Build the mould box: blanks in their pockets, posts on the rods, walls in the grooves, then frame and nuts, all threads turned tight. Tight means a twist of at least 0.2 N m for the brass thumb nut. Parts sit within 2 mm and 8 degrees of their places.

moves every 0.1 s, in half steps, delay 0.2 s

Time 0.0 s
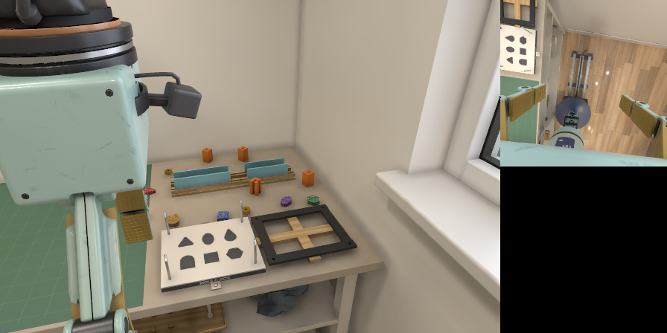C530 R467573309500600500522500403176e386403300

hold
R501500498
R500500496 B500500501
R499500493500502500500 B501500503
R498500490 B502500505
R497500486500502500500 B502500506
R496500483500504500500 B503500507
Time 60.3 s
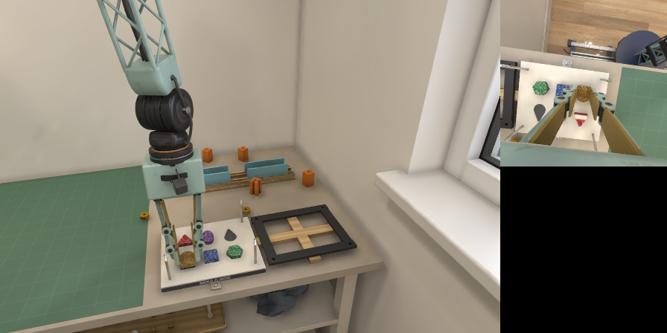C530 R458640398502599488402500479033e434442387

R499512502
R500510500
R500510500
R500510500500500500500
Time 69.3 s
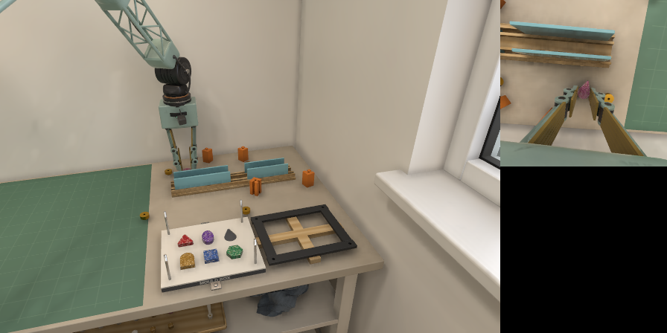C530 R440645513500600500401500485030e407479436

hold
R500486500
R501468498
R504442491500494500500
R507428483500482500500
R514434467499464502500
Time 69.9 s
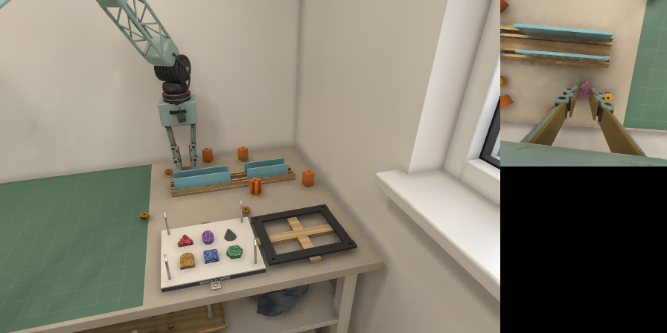C530 R440641513500600500401500485030e406474433

R523458451497450501500
R530484439497438501500
R531494433497430501500
R532500429497428501500
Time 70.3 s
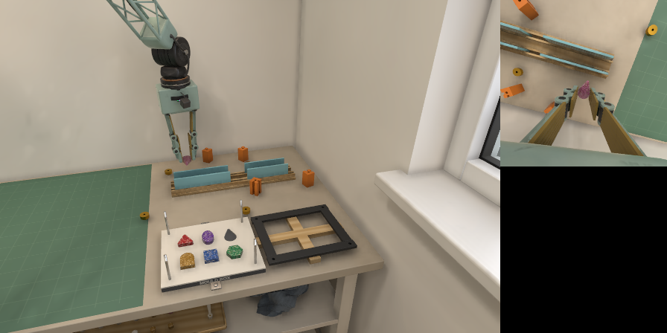C530 R444629505500600501411501455030e408463425

R532500429497428501500
R533500432498428499500
R531498431496428498500
R532498429496428498500
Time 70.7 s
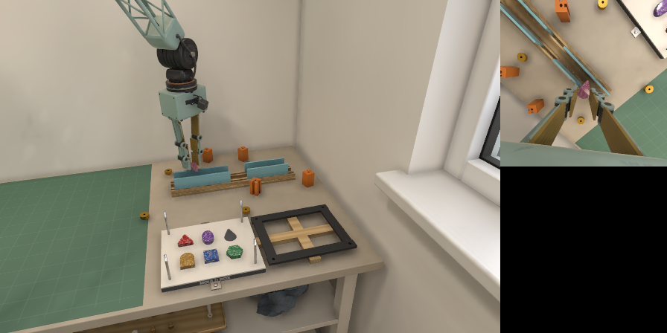C530 R451629489500600501447501415030e414457417

R532500429498426499500
R531498431498426499500
R531500431498428499500
R531498431496430500500
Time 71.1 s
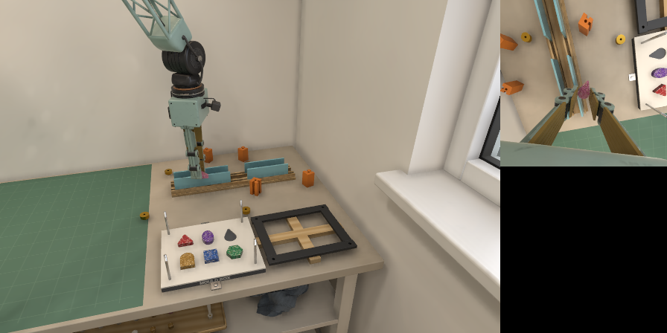C530 R458629474500600502500502400030e419452409

R531498433496430500500
R530500434498430499500
R530500434498432499500
R530498434498432499500
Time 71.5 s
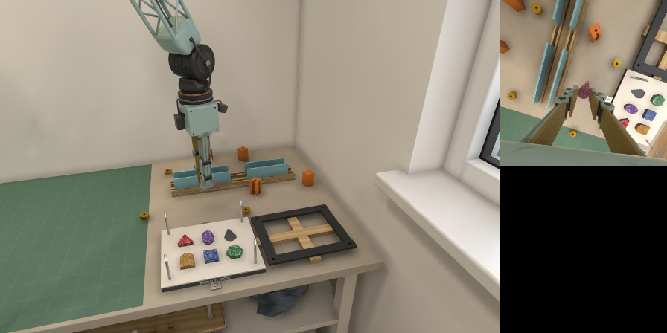C530 R465628459499600501552501415030e425448401

R532498435498430499500
R531500433498430499500
R531500433498432499500
R531500433496432498500
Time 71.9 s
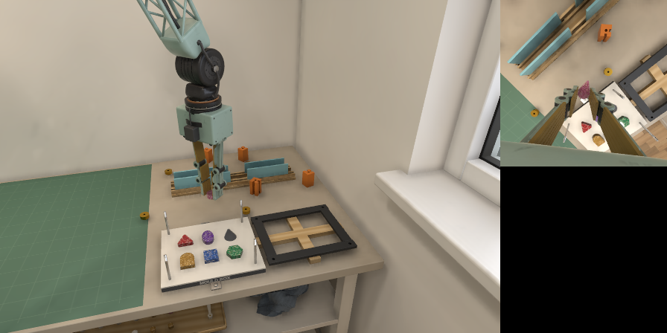C530 R472628445499600501588501453030e431445393

R530498434496432498500
R529500436498432499500
R528502438498436499500
R524518447498446499500
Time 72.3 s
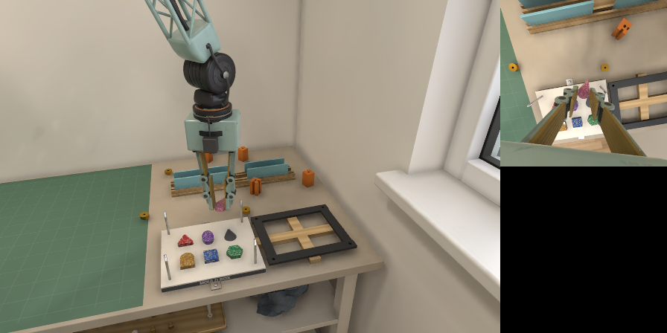C530 R478628430500600501600500503030e436442385

R516544463498462499500
R508556482498478499500
R503546493
R501526498
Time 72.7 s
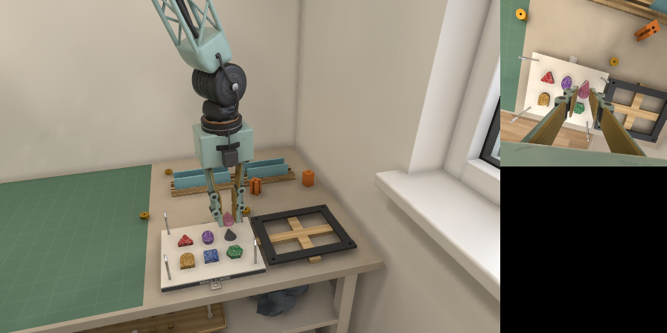C530 R483635420499600501593501538030e443447383

hold
R500502500
hold
hold
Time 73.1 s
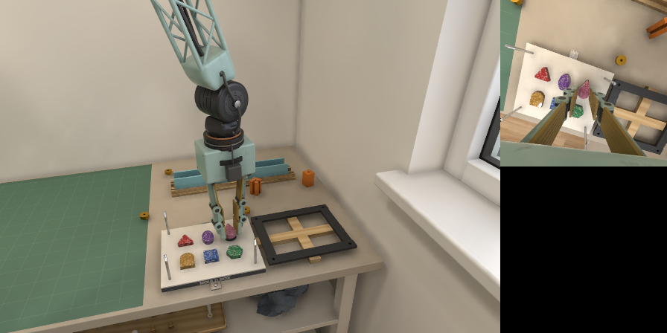C530 R483639420500600500592500539030e444449385

hold
R500506500
R500512500
R500514500
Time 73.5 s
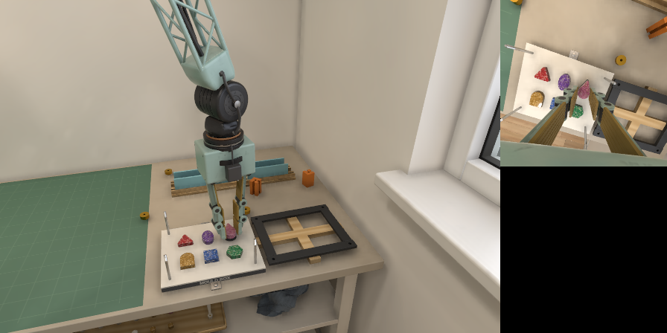C530 R483640420500600500592500539030e445449385

R500510500
R500506500501500498500
hold
hold
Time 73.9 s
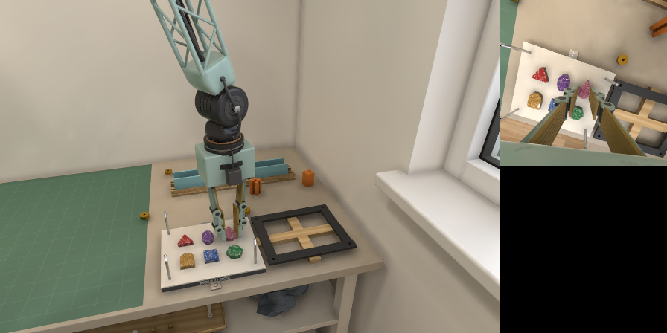C530 R483642420500600500592500539030e445451386

R500502500500500500510
R500502500500500500509
hold
hold
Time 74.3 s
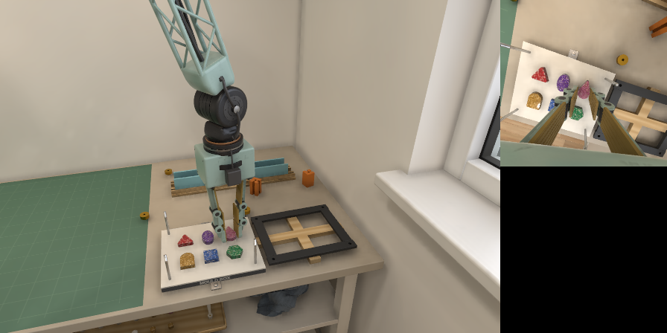C530 R483642420500600500592500539030e445451386

hold
hold
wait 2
R500484500
R500466500
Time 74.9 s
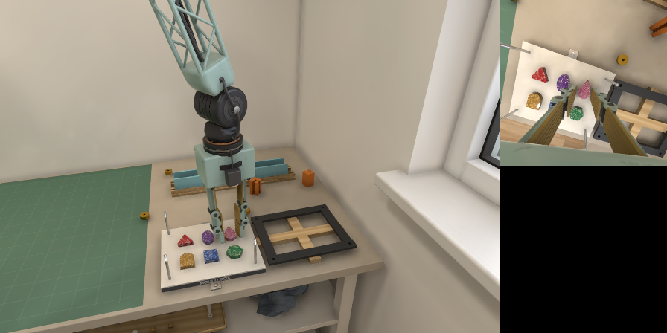C530 R483642420500600500592500539039e445451386

R497438507500502500500
R494420524500504500500
R486416553501512503500
R481432581503518503500
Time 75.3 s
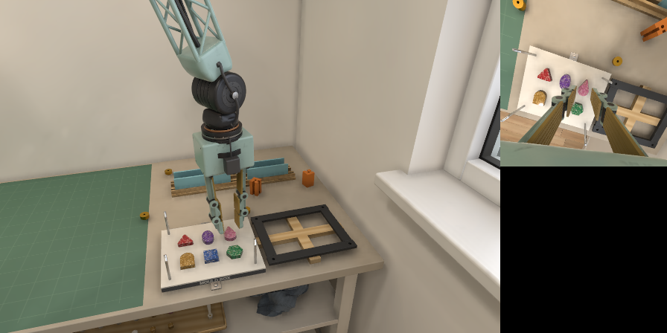C530 R483630422501600501593499538039e439443382

R476466607503524503500
R473490621504526502500
R470504628506528502500
R469506626508528501500
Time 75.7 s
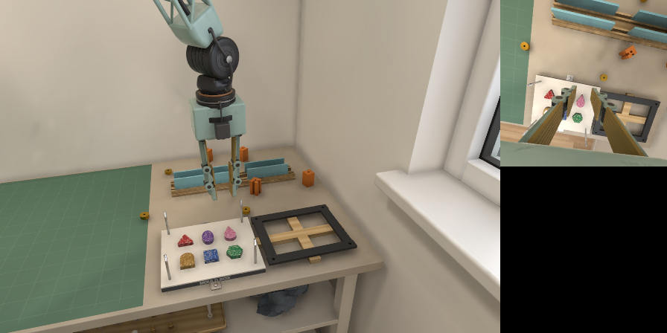C530 R478621443500600502598500522039e430441389

R471506626509528499500
R471508626509528499500
R470508628511528500500
R470506628511528500500
